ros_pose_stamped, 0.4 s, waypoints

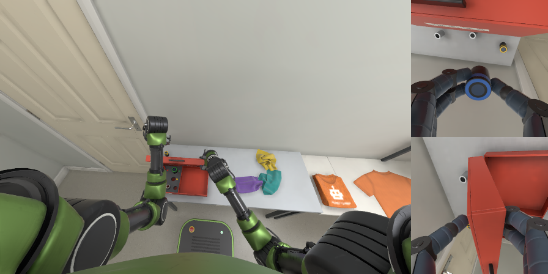R 466 50 207, 29 35 -89, -95 -1 -32, 28, tips 0 -23 146, 12 22 147, -12 22 146. L 524 281 298, 29 -11 -95, 1 99 -11, 23, tips 0 21 144, 12 -18 146, -12 -21 146. Base. Camera 106 7 941, 59 5 -81, 8 -100 0
right_pose: {position: {x: 0.4660, y: 0.0495, z: 0.2071}, orientation: {x: -0.711, y: 0.663, z: 0.012, w: 0.234}}
right_gripper: {position: 0.0284}
right_thumb: {thumb_x: 0.0000, thumb_y: -0.0234, thumb_z: 0.1455}
right_index: {index_x: 0.0115, index_y: 0.0221, index_z: 0.1467}
right_middle: {middle_x: -0.0115, middle_y: 0.0219, middle_z: 0.1463}
left_pose: {position: {x: 0.5240, y: 0.2810, z: 0.2975}, orientation: {x: -0.002, y: 0.987, z: -0.056, w: 0.148}}
left_gripper: {position: 0.0234}
left_thumb: {thumb_x: 0.0000, thumb_y: 0.0211, thumb_z: 0.1443}
left_index: {index_x: 0.0115, index_y: -0.0184, index_z: 0.1461}
left_middle: {middle_x: -0.0115, middle_y: -0.0205, middle_z: 0.1464}
base: {forward: 0.0000, left: 0.0000, turn_left: 0.000}

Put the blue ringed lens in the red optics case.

right_pose: {position: {x: 0.5017, y: 0.0501, z: 0.2127}, orientation: {x: -0.707, y: 0.683, z: 0.080, w: 0.166}}
right_gripper: {position: 0.0274}
right_middle: {middle_x: -0.0115, middle_y: 0.0199, middle_z: 0.1466}
left_pose: {position: {x: 0.4616, y: 0.3096, z: 0.2954}, orientation: {x: -0.002, y: 0.988, z: -0.055, w: 0.146}}
left_gripper: {position: 0.0087}
left_thumb: {thumb_x: 0.0000, thumb_y: 0.0043, thumb_z: 0.1375}
left_index: {index_x: 0.0115, index_y: -0.0046, index_z: 0.1412}
left_middle: {middle_x: -0.0115, middle_y: -0.0051, middle_z: 0.1410}
